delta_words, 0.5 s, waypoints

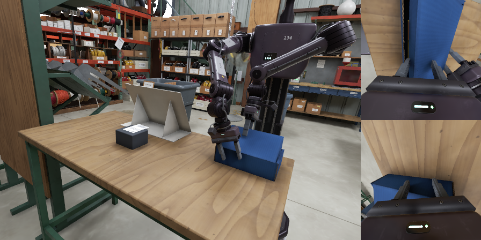R 236 373 747, 36 92 -14, -77 38 51, 60. L 324 308 855, -18 94 -28, -52 -34 -79, 56. Base. Camera 427, 2 29 96, 100 -6 0

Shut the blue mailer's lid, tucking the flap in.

R away 1 tipaway 0 L right 14 down 14 away 18 tipaway 5 tipright 3 open 46 B500500500
